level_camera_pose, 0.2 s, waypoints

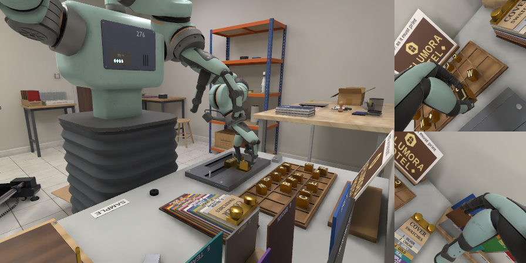R 32 53 415, 0 100 0, 76 0 -65, 81, tips 13 -10 103, 18 89 104, 3 90 105. L 137 227 604, -4 100 2, -75 -5 66, 10, tips 13 -24 104, 13 -57 105, 6 -37 54. Base. Camera 303, 0 22 98, 100 0 0
R508513354500600500576500435081t500500500i500500500m500500500 L534557401496600502425495566010t500500500i500500500m500500500 B500500500

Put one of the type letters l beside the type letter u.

L524559424493600505425491565000t501488497i501513496 B501500500
